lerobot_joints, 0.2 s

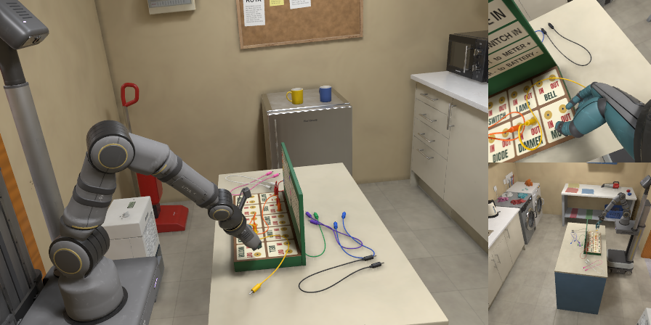R joints 11 21 32 123 19 15 66, 442 220 110, -1 82 -57, 55 -47 -69, 17, tips 13 18 104, 13 60 105, 5 37 62. Torso joints 544. Base. Camera 461 -809 756, -2 93 -37, 100 -2 -9
{"j1.pos": 10.8, "j2.pos": 20.6, "j3.pos": 32.3, "j4.pos": 123.0, "j5.pos": 18.5, "j6.pos": 14.6, "j7.pos": 66.1, "grip.pos": 21, "thumb_x.pos": 12.6, "thumb_y.pos": 18.5, "thumb_z.pos": 104.2, "index_x.pos": 12.7, "index_y.pos": 59.8, "index_z.pos": 105.2, "middle_x.pos": 5.2, "middle_y.pos": 36.9, "middle_z.pos": 61.8, "t1.pos": 543.6, "forward.pos": 0.0, "left.pos": 0.0, "turn_left.pos": 0.0}

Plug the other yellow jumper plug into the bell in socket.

{"j1.pos": -11.5, "j2.pos": 20.0, "j3.pos": 11.7, "j4.pos": 112.1, "j5.pos": -4.1, "j6.pos": 36.6, "j7.pos": 89.5, "grip.pos": 22, "thumb_x.pos": 12.4, "thumb_y.pos": 18.6, "thumb_z.pos": 104.2, "index_x.pos": 12.1, "index_y.pos": 59.9, "index_z.pos": 105.1, "middle_x.pos": 5.1, "middle_y.pos": 37.2, "middle_z.pos": 61.5, "t1.pos": 543.6, "forward.pos": 0.0, "left.pos": 0.1, "turn_left.pos": 0.0}
